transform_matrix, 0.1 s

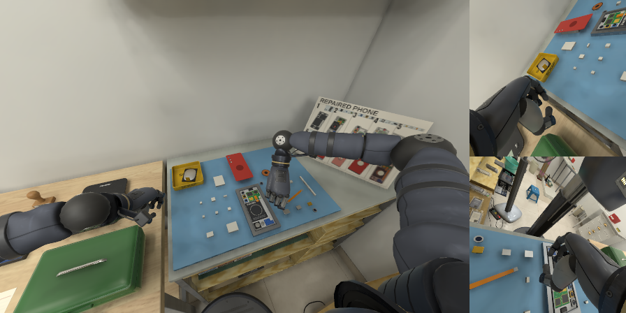R 393 -251 943, -4 2 -100, -92 39 4, 9, tips 17 30 107, 17 64 108, 7 43 74, -10 40 66, -21 39 59. L 440 168 969, 0 0 -100, -90 43 0, 6, tips 18 -32 106, 18 -61 108, 7 -43 74, -10 -40 66, -21 -39 59. Base. Camera 131 -20 1455, 71 -18 -68, -24 -97 0
right matrix: -0.392 -0.919 -0.036 0.393 -0.920 0.391 0.021 -0.251 -0.005 0.041 -0.999 0.943; gripper: 0.009; thumb: 0.017 0.030 0.107; index: 0.017 0.064 0.108; middle: 0.007 0.043 0.074; ring: -0.010 0.040 0.066; little: -0.021 0.039 0.059
left matrix: -0.434 -0.901 0.002 0.440 -0.901 0.434 0.000 0.168 -0.001 -0.002 -1.000 0.969; gripper: 0.006; thumb: 0.018 -0.032 0.106; index: 0.018 -0.061 0.108; middle: 0.007 -0.043 0.074; ring: -0.010 -0.040 0.066; little: -0.021 -0.039 0.059
base: 0.000 0.000 0.000

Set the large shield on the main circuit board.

right matrix: -0.149 -0.988 -0.050 0.377 -0.989 0.149 0.003 -0.265 0.004 0.050 -0.999 0.938; thumb: 0.017 0.029 0.107; middle: 0.006 0.043 0.075; ring: -0.010 0.041 0.066
left matrix: -0.434 -0.901 0.002 0.440 -0.901 0.434 -0.001 0.168 0.000 -0.002 -1.000 0.969; middle: 0.007 -0.044 0.073; ring: -0.010 -0.040 0.065; little: -0.021 -0.039 0.060
